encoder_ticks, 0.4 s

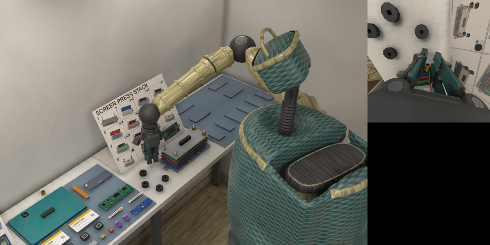R joints 105 6 69 105 100 68 11, 580 206 52, 0 0 -100, 99 -13 0, 17. Torso joints 644. Base. Camera -717 855 1306, 68 -43 -59, -52 -85 1
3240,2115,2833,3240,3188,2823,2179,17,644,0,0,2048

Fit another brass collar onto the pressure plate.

3259,2105,2821,3224,3215,2810,2523,9,644,0,0,2048
